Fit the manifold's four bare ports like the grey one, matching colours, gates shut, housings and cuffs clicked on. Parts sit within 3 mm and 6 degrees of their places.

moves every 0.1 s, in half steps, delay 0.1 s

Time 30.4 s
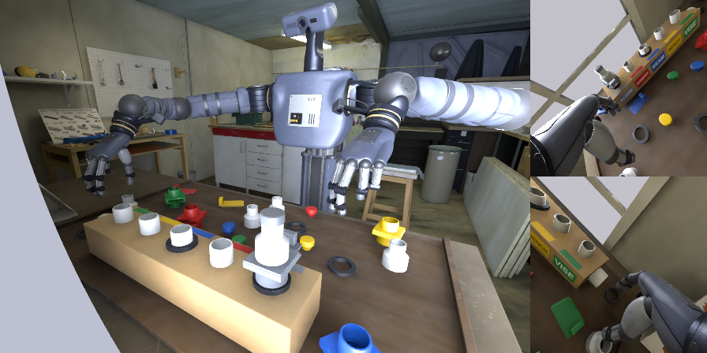C517 R405548397499600498469498405077t515501624i524593626m506593625r490541566l479539560e413505499 L541539354499600498571502571077t515499624i524407626m506407625r490460566l479461559e637502390

R563426577502494498500 L510432512e506472501
R563430577502494498500 L506454510500504500500
R558438572502494498500 L503480507500504500500
R551448564503494497500 L502494502
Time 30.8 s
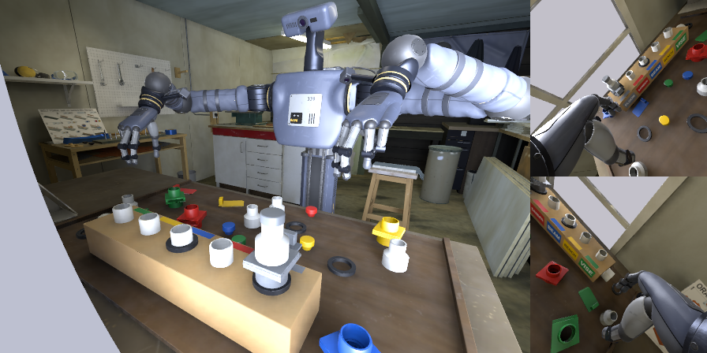C517 R419533413499600499473498404077t515501624i524593626m506593625r490541566l479539560e411499514 L543526356500600499574501568077t515499624i524407626m506407625r490460566l479461559e638497390

R539462547502494498500
R528478533
R516492520500498498500
R508500510
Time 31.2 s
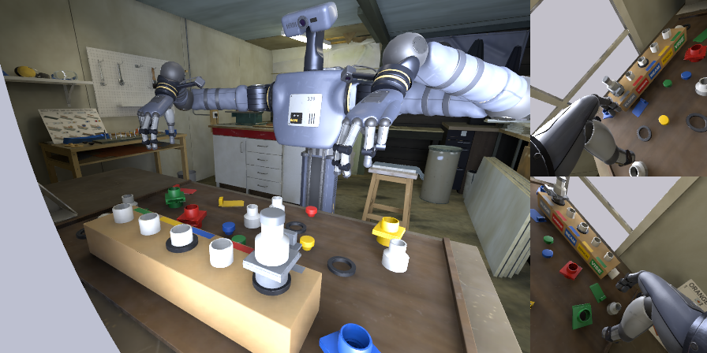C517 R426526423499600499476499403077t515501624i524593626m506593625r490541566l479539560e411496522 L543526356500600499574501567077t515499624i524407626m506407625r490460566l479461559e638496390

hold
hold
hold
R492502490 L498514498
R480506477500502500500 L495530495500496500500
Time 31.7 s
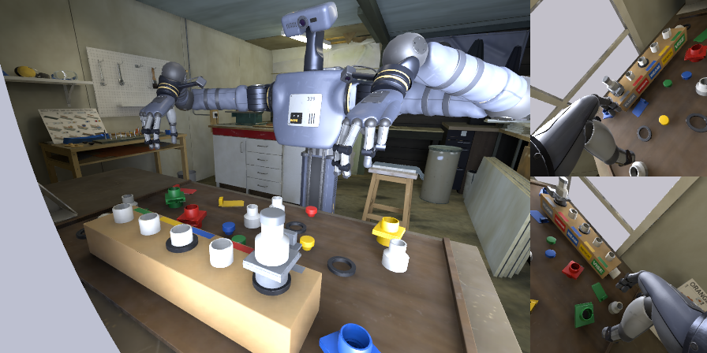C517 R427526424500600499477499403077t515501624i524593626m506593625r490541566l479539560e411496524 L543526356500600499574501567077t515499624i524407626m506407625r490460566l479461559e638496390

R467526456500504500500 L492558488500494500500
R452546438500504500500 L490582481500492502500
R442560428500506500500 L489602477500490502500
R439566423498506502500 L486610479500488502500
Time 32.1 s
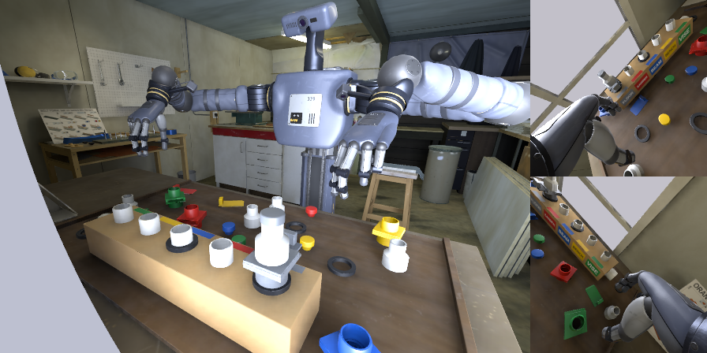C517 R420532415500600500475500403077t515501624i524593626m506593625r490541566l479539560e411498517 L542538354499600499571501570077t515499624i524407626m506407625r490460566l479461559e637500390

R439572423498506502500 L490606481498490500500
R439574425498506502500 L491592486498492500500
R439576425498508502500 L496570491e492522498
R440576428498508502500 L497548495500498502500e496512499
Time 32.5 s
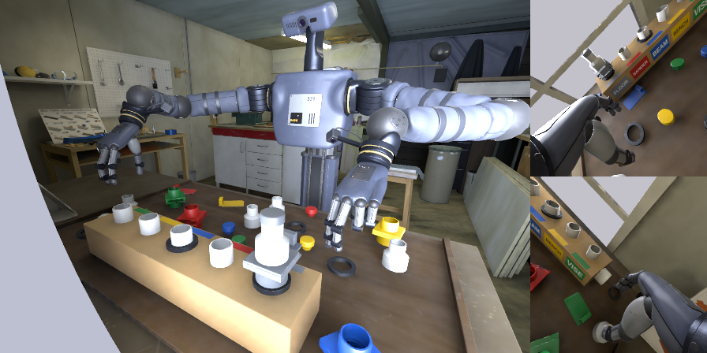C517 R407547398500600499470499405077t515501624i524593626m506593625r490541566l479539560e412504502 L539560350499600499566502575077t515499624i524407626m506407625r490460566l479461559e634508389

R447570433498506502500 L498526498e498506500
R453564443498504502500 L500514500
R466550460498504502500
R479536475
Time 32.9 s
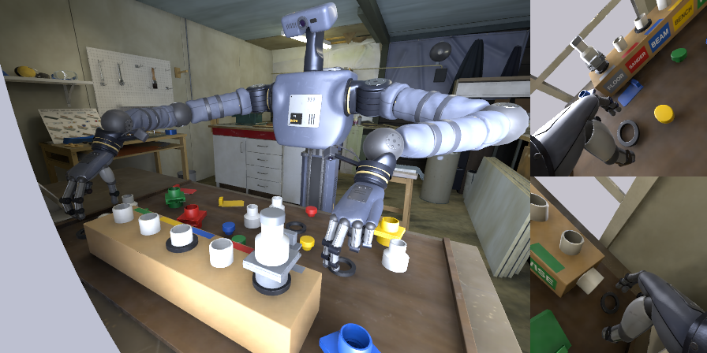C517 R395562384500600498466499406077t515501624i524593626m506593625r490541566l479539560e418511486 L539568349498600498565502576077t515499624i524407626m506407625r490460566l479461559e633510389

R488522487500502502500
R495510495
R498502498
hold
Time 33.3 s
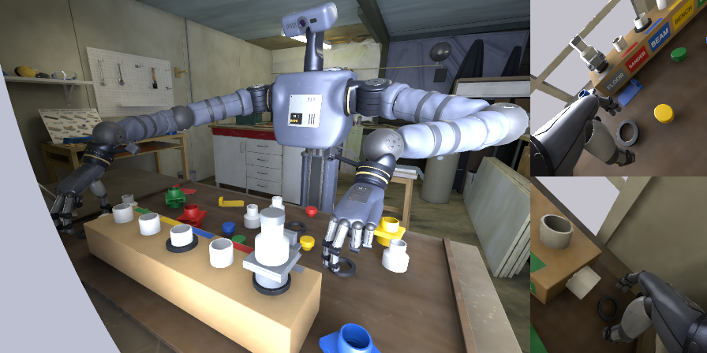C517 R392568380500600498465498406077t515501624i524593626m506593625r490541566l479539560e420513481 L539568349498600498565502576077t515499624i524407626m506407625r490460566l479461559e633510389

R500500500
hold
R502498502 L500498500
R505486507 L502484502
R513472517500498500500 L503466505500502500500
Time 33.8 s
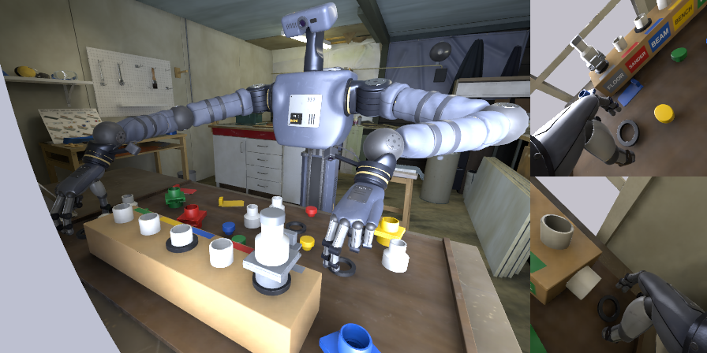C517 R393568380499600498465498406077t515501624i524593626m506593625r490541566l479539560e420513481 L539567349498600498565502576077t515499624i524407626m506407625r490460566l479461559e633510389

R527452535500496500500 L506436510500504500500
R542438552500496500500 L507410516500506498500
R551428564500496500500 L510392519500508498500
R558424572500494498500 L512386521500510498500
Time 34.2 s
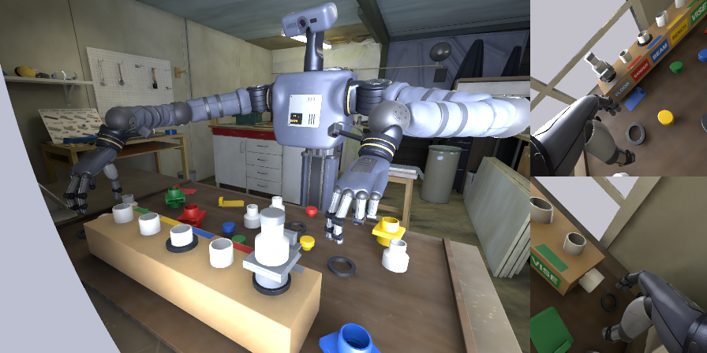C517 R399557389499600498467498406077t515501624i524593626m506593625r490541566l479539560e416509490 L540552351499600498568502574077t515499624i524407626m506407625r490460566l479461559e635506389

R561424575502492498500 L510392519502510498500
R561424577502492498500 L511408517502510498500e508468502
R563426577502494498500 L507432514e506474501
R563430577502494498500 L506456511500504500500
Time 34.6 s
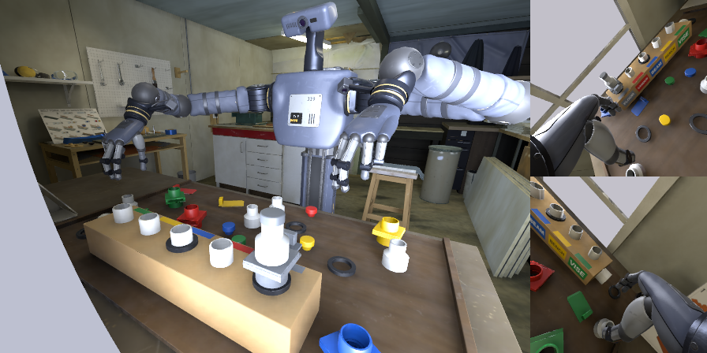C517 R410542403499600498471498404077t515501624i524593626m506593625r490541566l479539560e412503507 L542532355500600499572501569077t515499624i524407626m506407625r490460566l479461559e637499390

R558438572502494498500 L503480507500504500500
R552448563502494498500
R541462548503494497500
R528478533
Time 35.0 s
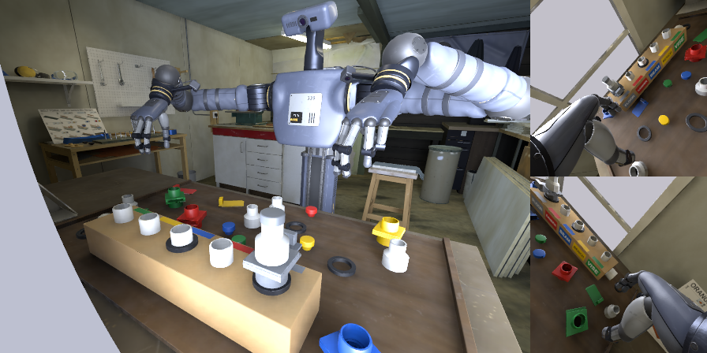C517 R424528420499600499475499403077t515501624i524593626m506593625r490541566l479539560e411497520 L543526357500600499574501567077t515499624i524407626m506407625r490460566l479461559e638496390

R517492518 L500500500
R508500510
hold
R500500500
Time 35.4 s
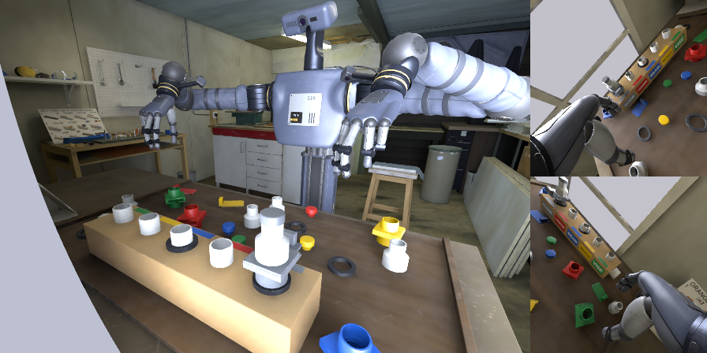C517 R427526424500600500476500403077t515501624i524593626m506593625r490541566l479539560e411496523 L543526357500600499574501567077t515499624i524407626m506407625r490460566l479461559e638497390

hold
hold
R492502490 L498514498
R480508477 L495530493500496500500
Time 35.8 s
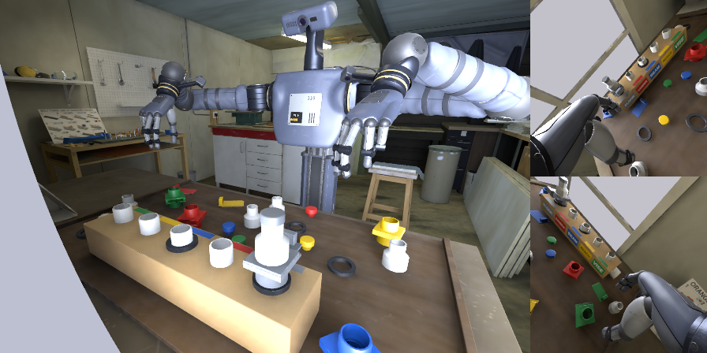C517 R427526424500600500477500403077t515501624i524593626m506593625r490541566l479539560e411496523 L543526356500600499574501567077t515499624i524407626m506407625r490460566l479461559e638496390

R466526458500504500500 L493558486500494500500
R452544438498506502500 L490582481500492502500
R444560428498506502500 L486600479500490502500
R439568423500506502500 L486608479498488502500
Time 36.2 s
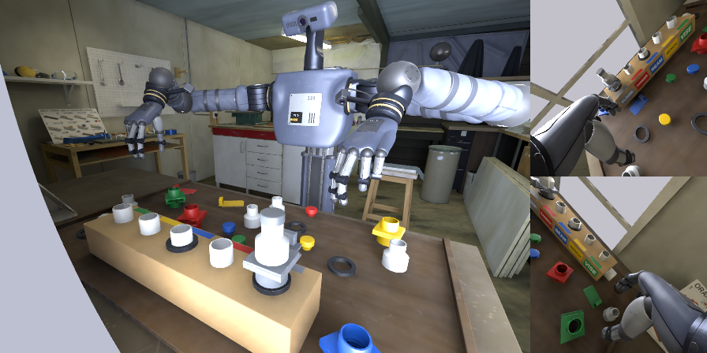C517 R419533413500600499474499403077t515501624i524593626m506593625r490541566l479539560e411498517 L541541353499600499571501571077t515499624i524407626m506407625r490460566l479461559e637500390

R437572423500506502500 L490606481498490502500
R437574423498506502500 L493594486500492500500
R439576425498506502500 L496570491e490522498
R440574428498508502500 L497548495498498502500e494510499
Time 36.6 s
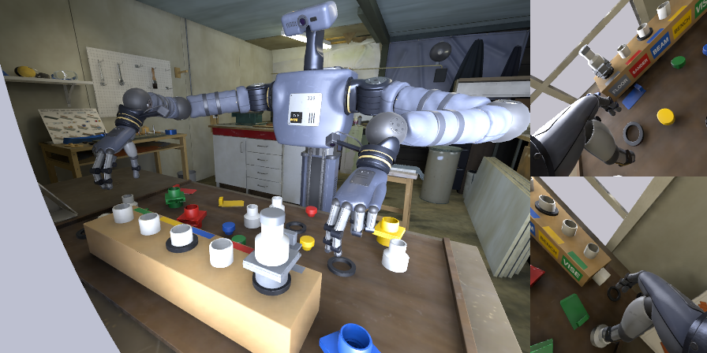C517 R405549396500600499470499405077t515501624i524593626m506593625r490541566l479539560e413505502 L539562350499600499566501575077t515499624i524407626m506407625r490460566l479461559e634508389

R447572435 L498528498
R455566443498506502500 L500514500
R466552458
R477536474
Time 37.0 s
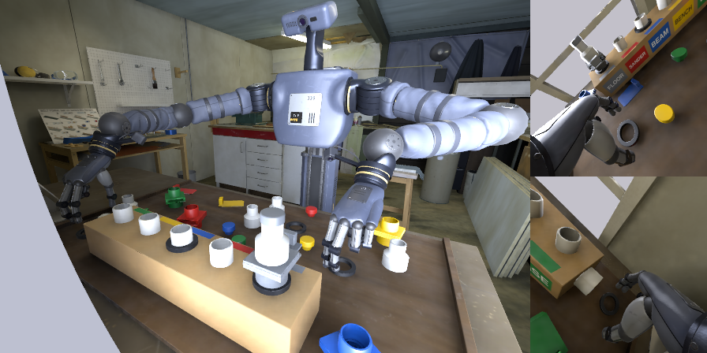C517 R395562384500600499466499406077t515501624i524593626m506593625r490541566l479539560e418511486 L539568349498600498565503576077t515499624i524407626m506407625r490460566l479461559e633510389

R488520487498502502500
R497510495
R498504500 L500500500
hold
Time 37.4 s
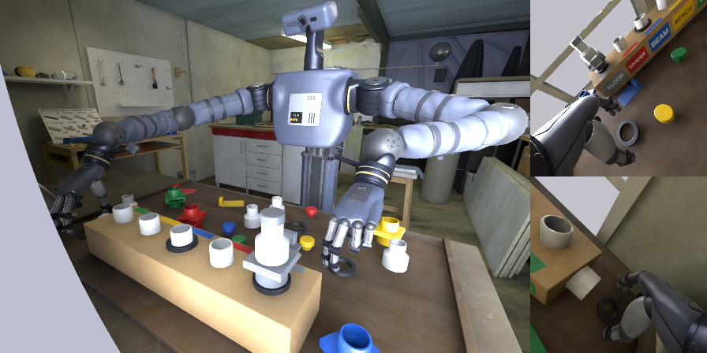C517 R392568380500600498465498406077t515501624i524593626m506593625r490541566l479539560e421513481 L539568349498600498565503576077t515499624i524407626m506407625r490460566l479461559e633510389

R500500500
hold
R502498502 L502496502
R505486507 L502484502
R513472515500498500500 L503466505500502500500
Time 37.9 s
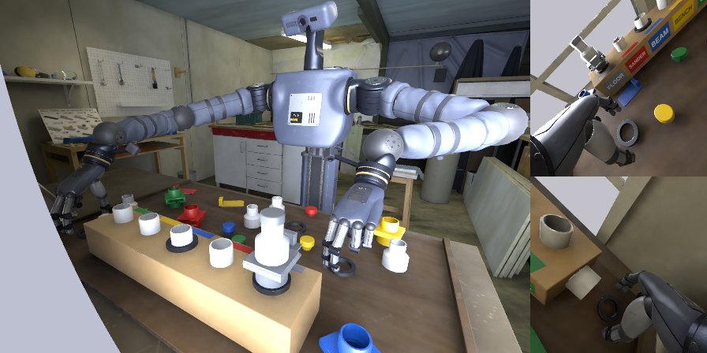C517 R392568380499600498465498406077t515501624i524593626m506593625r490541566l479539560e421513481 L539568349498600498565503576077t515499624i524407626m506407625r490460566l479461559e633510389

R527452535500496500500 L506436510500504498500
R542438552500496500500 L507410514502506498500
R551426564500494500500 L508390518502508498500
R558424572502494498500 L512384521500510498500
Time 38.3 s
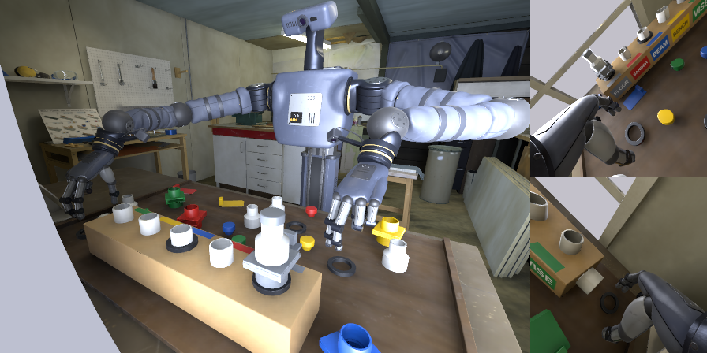C517 R398559387499600498467498406077t515501624i524593626m506593625r490541566l479539560e416509491 L540555351499600498567502574077t515499624i524407626m506407625r490460566l479461559e635506390

R561424575502494498500 L512394519500510498500
R563424575502494498500 L511410517502508500500
R563426577502492498500 L507432514502508500500
R563428577502492498500 L506456510
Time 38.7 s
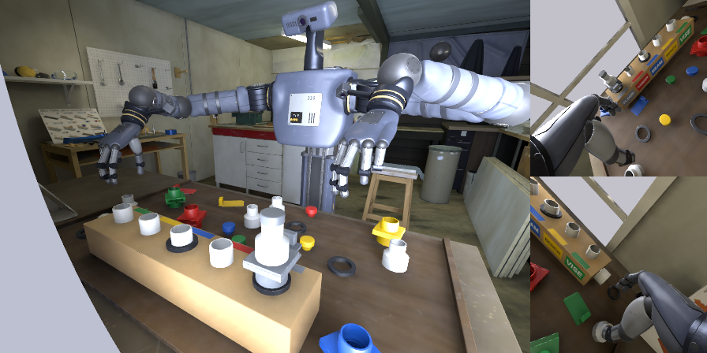C517 R410542403499600499471498404077t515501624i524593626m506593625r490541566l479539560e412503507 L542532355499600499572501569077t515499624i524407626m506407625r490460566l479461559e638499390

R558436572502494498500 L503478505500502498500
R551446564503494497500 L502494502500502498500
R540464550
R528478533500496498500
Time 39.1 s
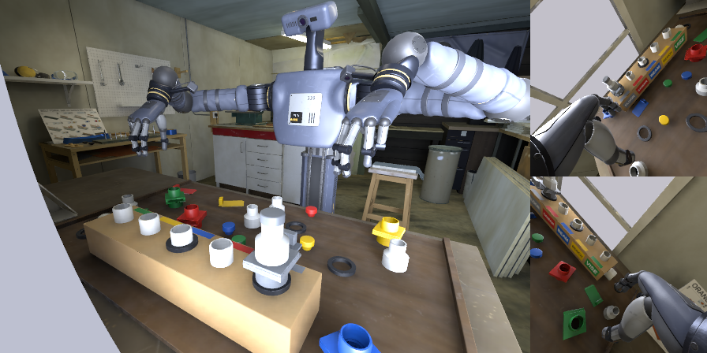C517 R421530417499600499475499403077t515501624i524593626m506593625r490541566l479539560e411498519 L543526357500600499574501567077t515499624i524407626m506407625r490460566l479461559e637497390

R517490518
R508498510
hold
hold
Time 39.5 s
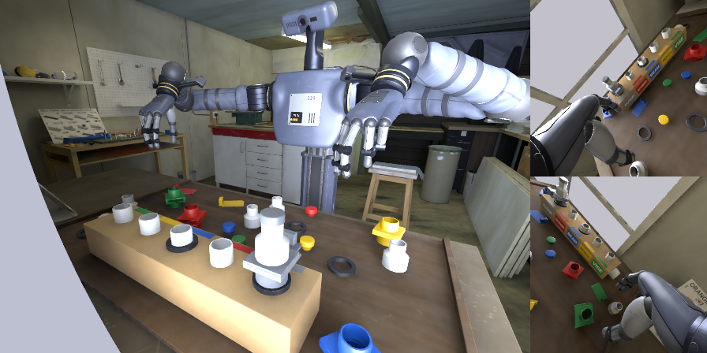C517 R427526424500600499477499403077t515501624i524593626m506593625r490541566l479539560e411497523 L543526356500600499574500567077t515499624i524407626m506407625r490460566l479461559e638497390

hold
R513504495
R531508488500502500500
R556514477e499500459
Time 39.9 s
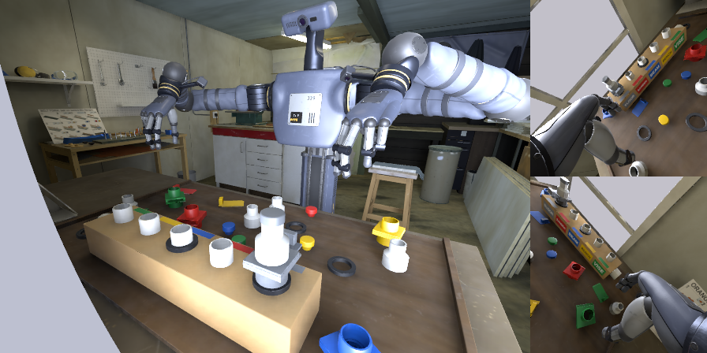C517 R429527423500600499477500403077t515501624i524593626m506593625r490541566l479539560e411497523 L543526357500600499574500567077t515499624i524407626m506407625r490460566l479461559e638497390

R579520466500502500500e497502440
R599526460500504500500 Le502498500
R605528458500504502500
R608528456498504502500
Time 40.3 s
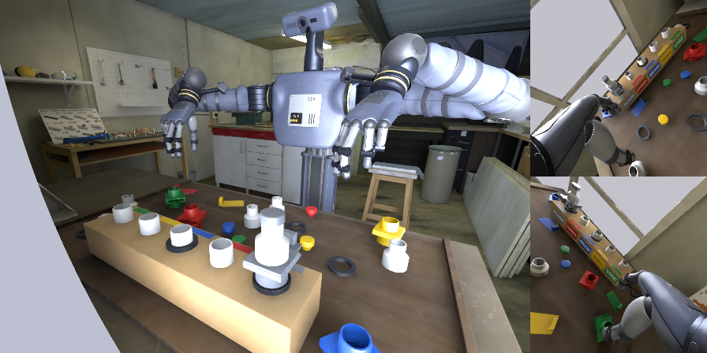C517 R444531417500600500475500403077t515501624i524593626m506593625r490541566l479539560e411498511 L543527357500600500574500567077t515499624i524407626m506407625r490460566l479461559e638497390

R609534458500504500500
R609534458500504500500
R607534458498504500500
R607536458498504500500
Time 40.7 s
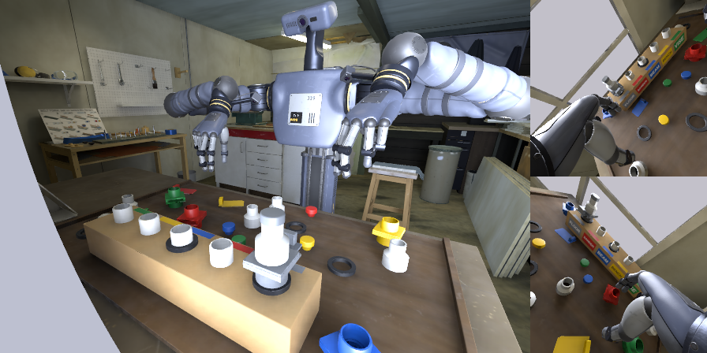C517 R471539407499600499471499404077t515501624i524593626m506593625r490541566l479539560e416501487 L543526356500600499574500567077t515499624i524407626m506407625r490460566l479461559e638496390

R607538458500504500500
R605542458500504500500
R605544460498504500500e576534412
R603548461498504500500e583538422
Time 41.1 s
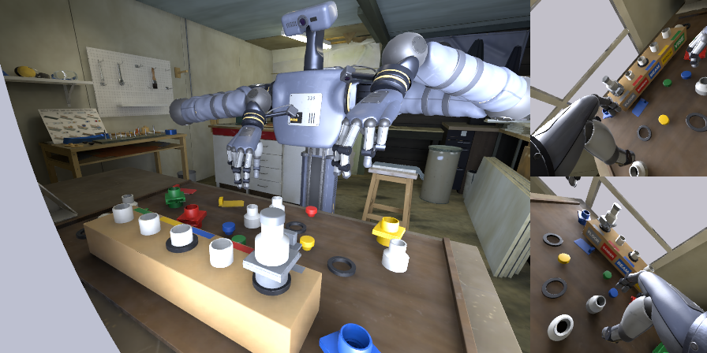C517 R491546399499600499469499405077t515501624i524593626m506593625r490541566l479539560e429507464 L543526356500600499574500567077t515499624i524407626m506407625r490460566l479461559e638496390

R600552463498504500500
R590556464
R576558470500502500500
R551552481500502500500
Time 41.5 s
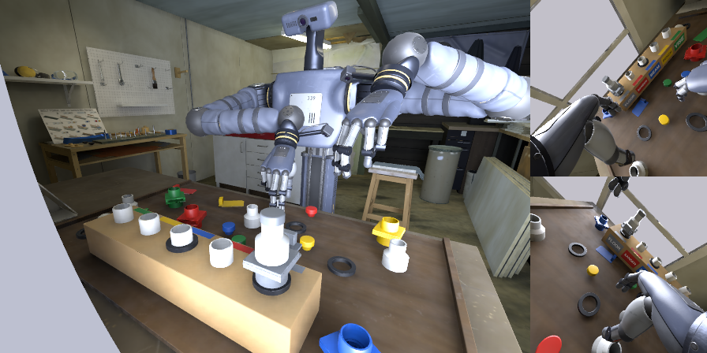C517 R515559390499600498466498406077t515501624i524593626m506593625r490541566l479539560e447514449 L543526356500600499574500567077t515499624i524407626m506407625r490460566l479461559e638496390

R529542490498502500500
R511530496
R502516498
hold
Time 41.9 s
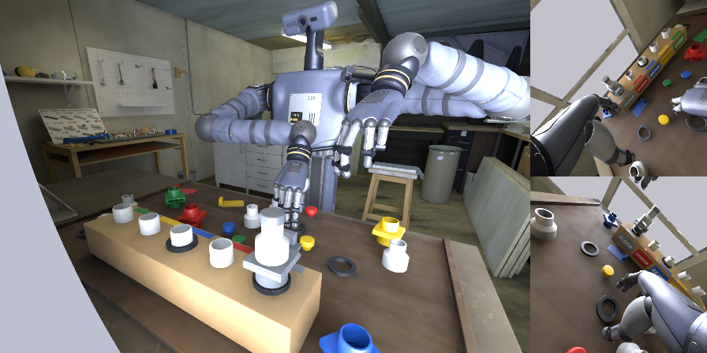C517 R520567387499600498465498406077t515501624i524593626m506593625r490541566l479539560e455518446 L543526356500600499574500567077t515499624i524407626m506407625r490460566l479461559e638496390

R502502500
hold
hold
R500508500t500506500i500497500m500496500
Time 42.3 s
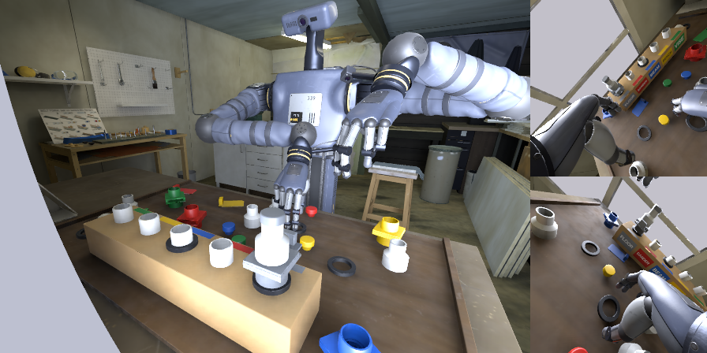C517 R521568387499600498465498406077t515501624i524593626m506593625r490541566l479539560e456519446 L543526356500600499574500567077t515499624i524407626m506407625r490460566l479461559e638496390

R500516500i500496500m500495500
R500522500t500506500i500496500m500495500
R500522500t500506500i500496500m500495500e503518505
R500518500t500505500i500496500m500495500
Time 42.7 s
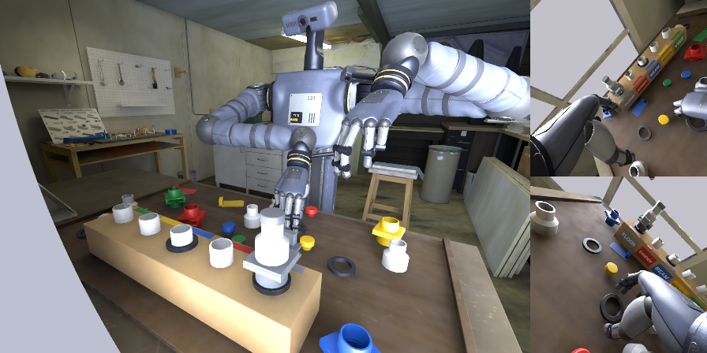C517 R521571387499600498465498406067t515506624i524589626m506588625r490541566l479539560e456520446 L543526356500600499574500567077t515499624i524407626m506407625r490460566l479461559e638496390

R500512500t500505500i500496500m500495500
Rt500505500i500496500m500495500
Ri500495500m500495500
R498506500t500505500i500495500m500495500
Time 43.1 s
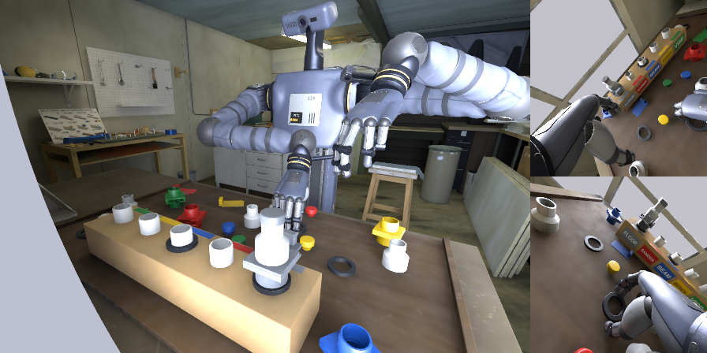C517 R521573387500600498465498406057t515510624i524583626m506581625r490541566l479539560e456522447 L543526357500600499574500567077t515499624i524407626m506407625r490460566l479461559e638497390

Ri500495500m500495500
Rt500505500i500495500m500495500
Rt500506500i500495500m500495500
Ri500495500m500495500
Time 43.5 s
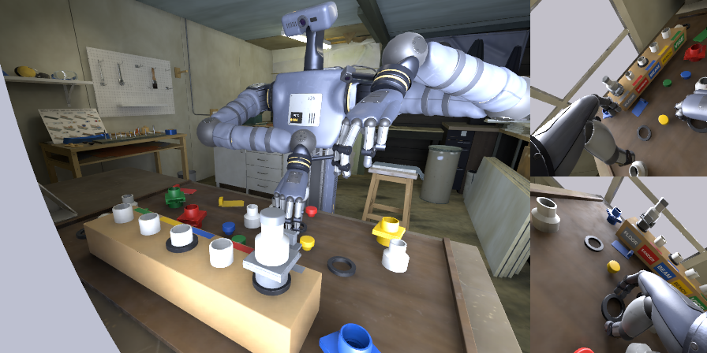C517 R521573388500600498465499406051t515511624i524577626m506576626r490541566l479539560e456522447 L543526357500600499574500567077t515499624i524407626m506407625r490460566l479461559e638497390

R498508500t500501500i500494500m501500500
Rt501504500i500499499m500499499
Rt501509500i500498499m500497499r500500498l500500498
Rm500496499r500500497l501500497
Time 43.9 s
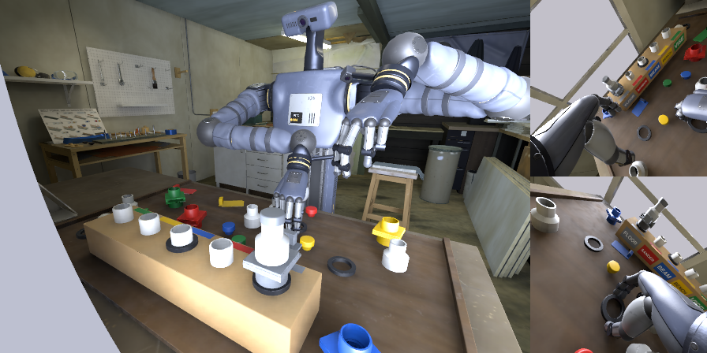C517 R521573387500600498465498406050t515510624i524575625m506575625r490541566l479539560e456522447 L543526357500600499574500567077t515499624i524407626m506407625r490460566l479461559e638497390

R498506500
R498496500t501509500i499497500r500500497l501501497
R494484499r500500497
R485468493l500500498
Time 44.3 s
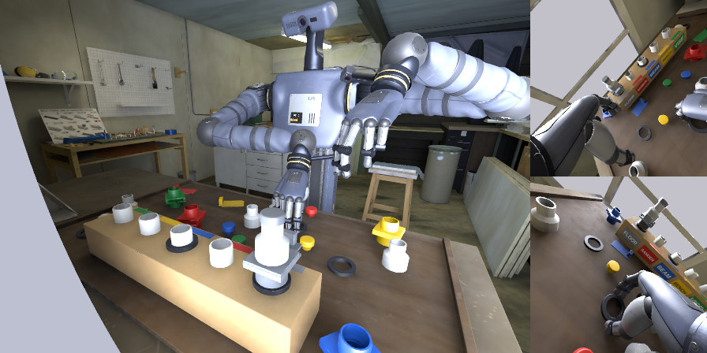C517 R521572387500600499465499406048t515511624i524575625m506574625r490541562l479540556e456522447 L543526356500600499574500567077t515499624i524407626m506407625r490460566l479461559e638497390

R472456488m500496499r500500497l500500498
R449452479
R431452471
R412450460r500501498l500501499
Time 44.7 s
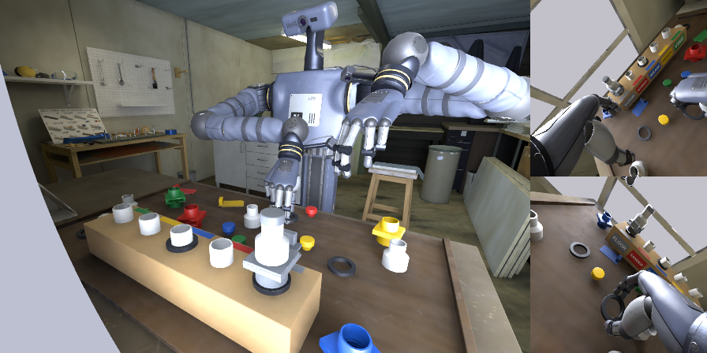C517 R513563384499600498465498406048t515511625i524575625m506574625r490540559l479540553e452517447 L543526356500600499574500567077t515499624i524407626m506407625r490460566l479461559e638497390

R399450455e451470528
R392454452
R390456451t500509499r499501499l500501499
R390458451
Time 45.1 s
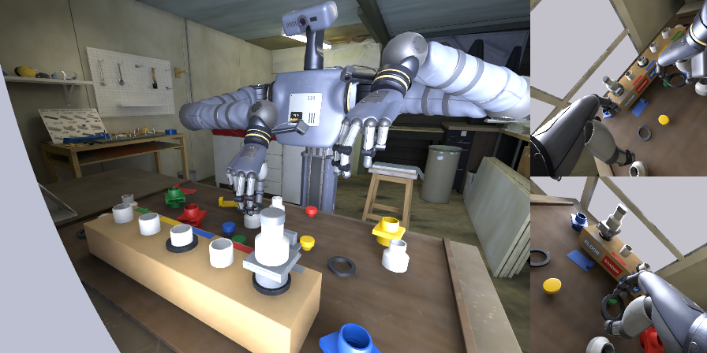C517 R494554375499600498465498406048t515511625i524575625m506574625r490541558l478541553e441510453 L543526356500600499574500567077t515499624i524407626m506407625r490460566l479461559e638496390

R388462449
R386466449
R388472449
R392478452
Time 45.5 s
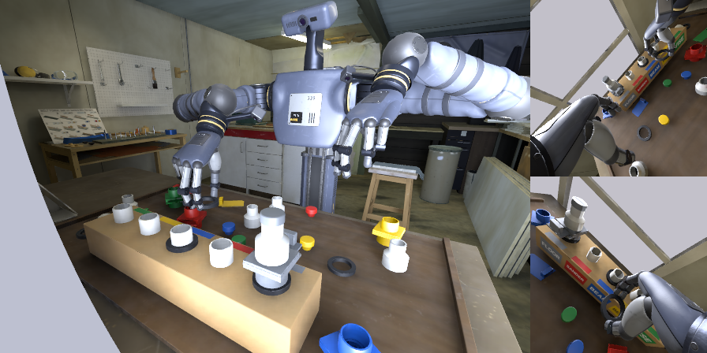C517 R470546364500600498465498406048t515512624i524575625m506574625r490542557l478542552e436503457 L543526356500600499574500567077t515499624i524407626m506407625r490460566l479461559e638496390

R401488456
R423500467
R450508477
R474512488
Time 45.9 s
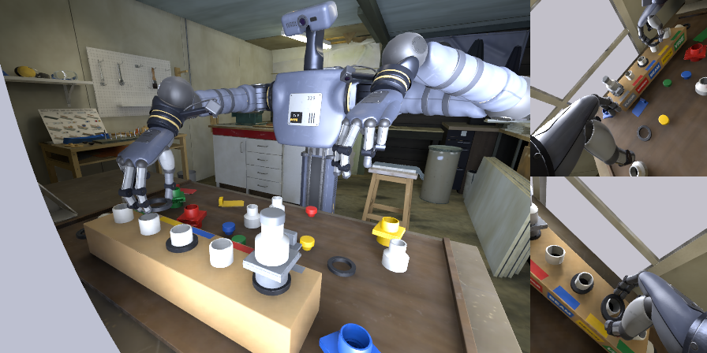C517 R449543354500600498465499406048t515512624i524575625m506574625r490542557l478542552e436501456 L543526356500600499574500567077t515499624i524407626m506407625r490460566l479461559e638496390

R491510496
R500506500
hold
hold
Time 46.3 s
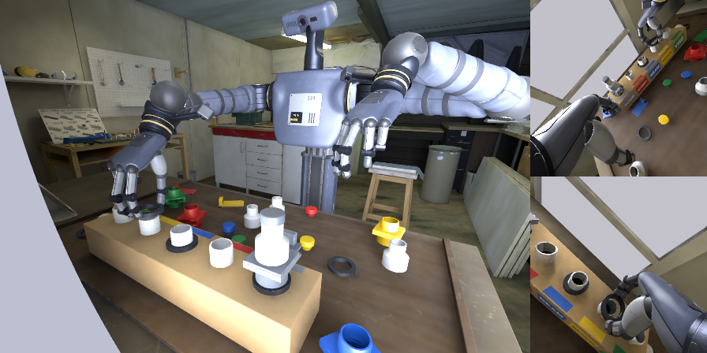C517 R445545352500600498465498406048t515512624i524575625m506574625r490542557l478542552e437502455 L543526356500600499574500567077t515499624i524407626m506407625r490460566l479461559e638496390

R500500500
hold
R499504496502500498500t499508499
R500510492507500497500
R501512494
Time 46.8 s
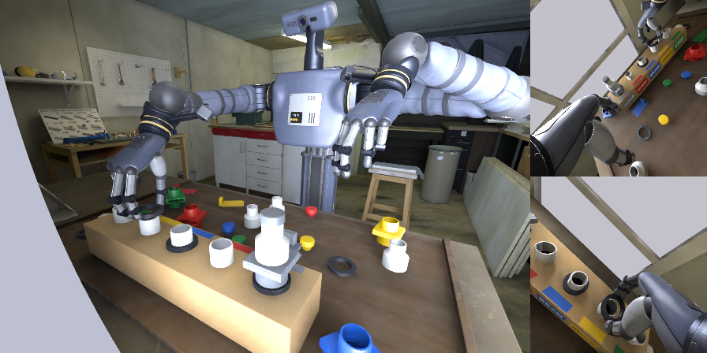C517 R445546352500600499465499406048t515512624i524575625m506574625r490542557l478542552e437502455 L543526356500600499574500567077t515499624i524407626m506407625r490460566l479461559e638496390

R500510498
R500512500
R500514502
R500520502
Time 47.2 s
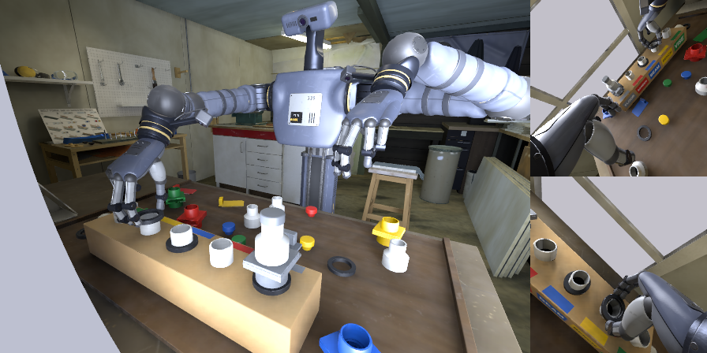C517 R445549351501600501465501406048t514512624i524575625m506574625r490542557l478542552e439502453 L543526356500600499574500567077t515499624i524407626m506407625r490460566l479461559e638496390

R500524500
R500522500
R500518500
R500514500
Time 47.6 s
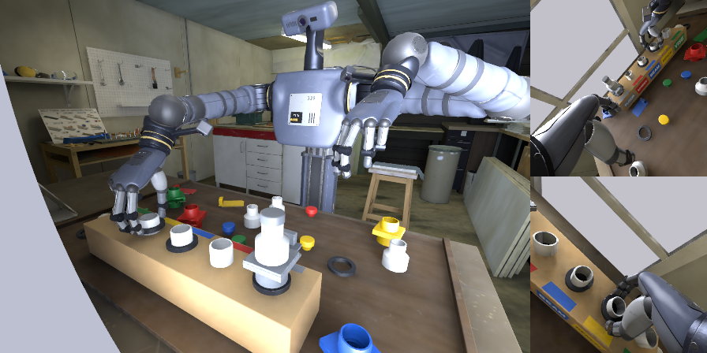C517 R445553351501600501465501406048t514512624i524575625m506574625r490542557l478542552e439505454 L543526356500600499574500567077t515499624i524407626m506407625r490460566l479461559e638496390

R500508500
R500504500
Rt501508500i500496500
hold
hold
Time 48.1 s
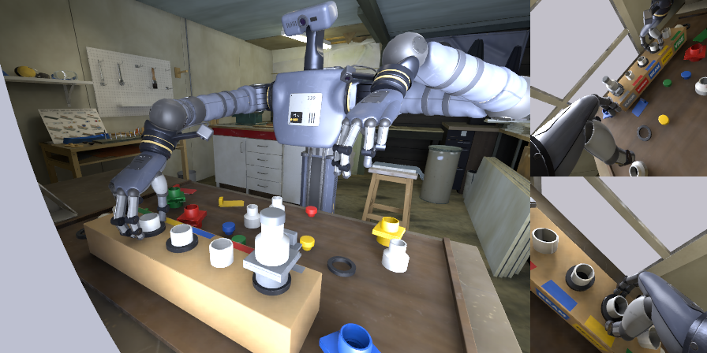C517 R445555351500600501465501406048t514511624i524575625m506574625r490542557l478542552e439505454 L543526356500600499574500567077t515499624i524407626m506407625r490460566l479461559e638496390

R500500500t500504500i500498500m500498500 L498514498500498500500
Rt500500499i499500500m500501500 L495530493500496502500
R500500500t500499500i500502500m500502500 L492556488500494502500
R500496500t500498500i500503500m500503500 L490580481500492500500
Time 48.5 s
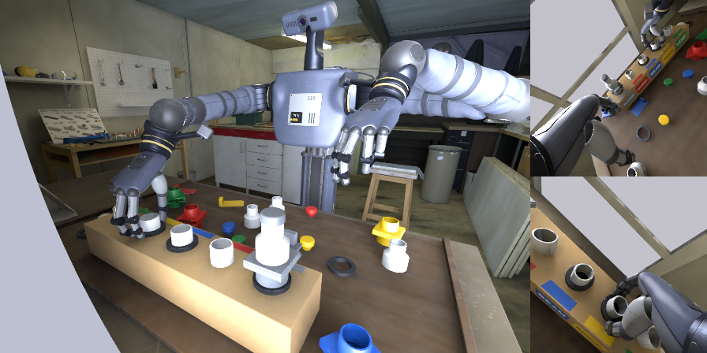C517 R445555351501600501465501406050t514510624i524575626m506575625r490542557l478542552e439505454 L542531355499600499573501569077t515499624i524407626m506407625r490460566l479461559e638497390

R500486500t500497500i500504500m500504500 L488602479500490500500
R500474500t500493500i500510500m500510500r500500502l500500501 L486610479498488502500
R498458502t501489500i500515500m500515500l500498504e498488500 L490604481498490502500
R490446506t501493501r500498506l500499503 L492592488498494502500
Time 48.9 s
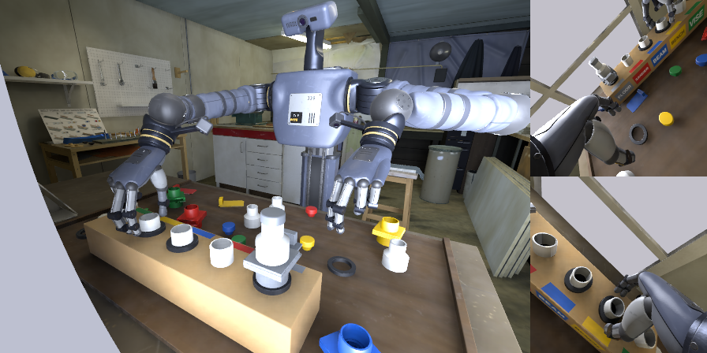C517 R445551351501600501465501406063t514505624i524583626m506583626r490542558l478542552e439504454 L540553351499600499567501574077t515499624i524407626m506407625r490460566l479461559e636504390

R465454521t501497500r500499505l501498505 L496570491498496502500
R435470537t500501500r500500504l501499504 L497548495
R409492550498500500500r500500502l501499503 L498528500500498500500
R395508557r500500502 L498514502
